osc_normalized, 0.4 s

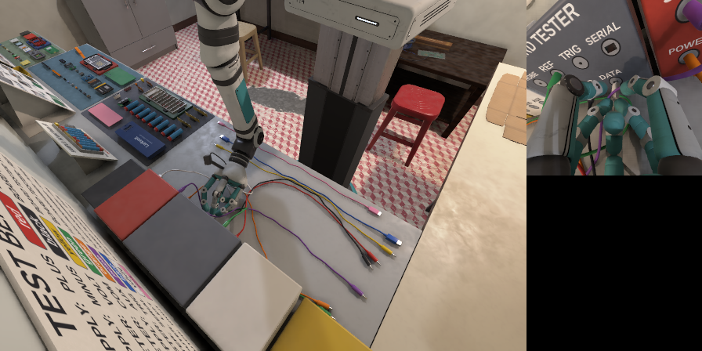R 588 40 40, 87 34 -36, -31 -20 -93, 22, tips 0 -29 147, 27 -9 146, 5 5 146, 12 -17 93, -7 -4 146. Base. Camera 717 393 669, -40 -44 -80, -72 70 -3

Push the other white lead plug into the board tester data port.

[0.022, 0.005, 0.001, 0.000, 0.000, 0.000, 0.75, 0.000, 0.000, 0.000, 0.000, 0.000, 0.000, 0.000, 0.000, 0.000, 0.000, 0.000, 0.000, 0.000, 0.000, 0.000, 0.000, 0.000, 0.000]
